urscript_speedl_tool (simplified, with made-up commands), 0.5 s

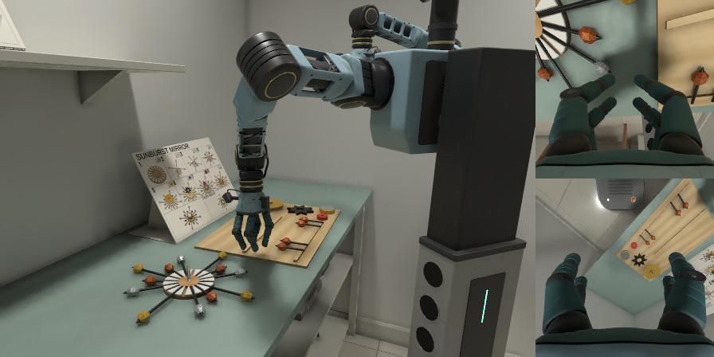R 283 20 1196, 0 100 0, -93 0 -36, 112, tips 19 -66 131, 19 66 131, -19 66 131, -19 -66 131. L -31 387 890, 5 99 -12, 56 7 82, 24, tips 19 20 131, 19 -20 131, -19 -20 131, -19 20 131. Base. Camera 464, 0 24 97, 100 -1 0

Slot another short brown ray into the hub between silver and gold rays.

right: speedl(in_tool([-0.001, 0.000, 0.000, 0.00, 0.00, 0.00]), a=5)
right: rq_move(0)
right: set_thumb([0.000, 0.000, 0.000])
right: set_index([0.000, 0.000, 0.000])
right: set_middle([0.000, 0.000, 0.000])
right: set_ring([0.000, 0.000, 0.000])
left: speedl(in_tool([0.024, 0.249, -0.007, 0.05, 0.12, -0.32]), a=5)
left: rq_move(201)
left: set_thumb([0.000, 0.000, 0.000])
left: set_index([0.000, 0.000, 0.000])
left: set_middle([0.000, 0.000, 0.000])
left: set_ring([0.000, 0.000, 0.000])
set_base([0.000, 0.000, 0.000])
